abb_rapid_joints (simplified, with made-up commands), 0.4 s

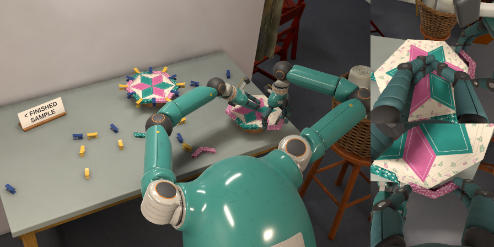R joints 136 112 -99 120 109 -92 119, 390 -388 874, -9 2 -100, 10 -99 -3, 82, tips 0 -50 146, 12 49 147, -12 50 147. L joints 124 9 -72 57 -69 42 -112, 489 -362 898, -6 -81 -58, -99 -1 12, 0, tips 0 6 144, 12 -3 146, -12 -3 146. Torso joints 325. Base. Camera -749 641 2182, 65 -36 -67, -45 -89 5
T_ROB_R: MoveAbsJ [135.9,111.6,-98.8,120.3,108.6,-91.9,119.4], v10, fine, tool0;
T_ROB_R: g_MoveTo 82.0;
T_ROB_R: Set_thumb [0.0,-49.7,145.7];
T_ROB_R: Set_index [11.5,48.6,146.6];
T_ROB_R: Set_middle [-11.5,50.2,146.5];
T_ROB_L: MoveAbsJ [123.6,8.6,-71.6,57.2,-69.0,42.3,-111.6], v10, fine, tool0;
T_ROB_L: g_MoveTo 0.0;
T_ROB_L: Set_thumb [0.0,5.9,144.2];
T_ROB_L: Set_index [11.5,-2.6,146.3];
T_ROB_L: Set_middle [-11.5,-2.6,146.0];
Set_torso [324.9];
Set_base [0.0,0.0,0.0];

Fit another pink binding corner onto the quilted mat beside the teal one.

T_ROB_R: g_MoveTo 99.9;
T_ROB_R: Set_thumb [0.0,-59.2,144.8];
T_ROB_R: Set_index [11.5,59.5,145.7];
T_ROB_R: Set_middle [-11.5,57.6,145.6];
T_ROB_L: Set_thumb [0.0,5.1,143.6];
T_ROB_L: Set_index [11.5,-2.3,145.6];
T_ROB_L: Set_middle [-11.5,-2.2,145.4];
